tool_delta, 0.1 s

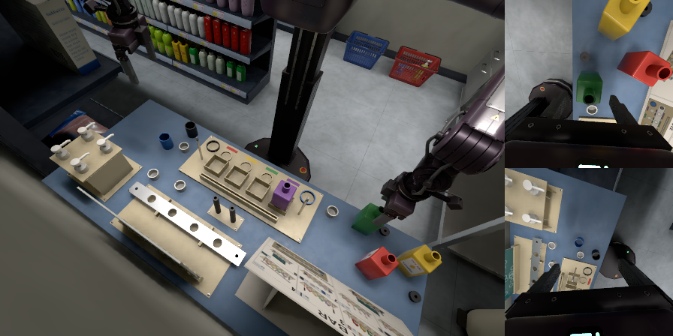R -304 419 613, 0 100 0, 19 0 98, 110. L 399 593 247, 0 100 0, -55 0 -83, 79. Base. Camera 719, 4 84 54, 100 -4 0

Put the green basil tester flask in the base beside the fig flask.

R500500500 L500500529500500500500 B500500500
